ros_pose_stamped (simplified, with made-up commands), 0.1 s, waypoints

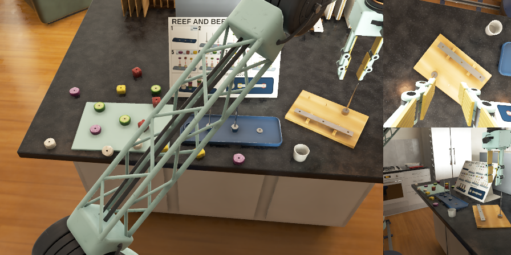R 736 -688 226, -1 1 -100, -3 100 1, 50. Camera -220 -251 1018, 65 6 -76, 9 -100 -1
pose: {position: {x: 0.7359, y: -0.6883, z: 0.2257}, orientation: {x: 0.017, y: -1.000, z: -0.006, w: 0.004}}
gripper: {position: 0.0498}

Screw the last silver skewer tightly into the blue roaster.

pose: {position: {x: 0.7481, y: -0.7293, z: 0.2085}, orientation: {x: 0.122, y: -0.993, z: 0.000, w: 0.001}}
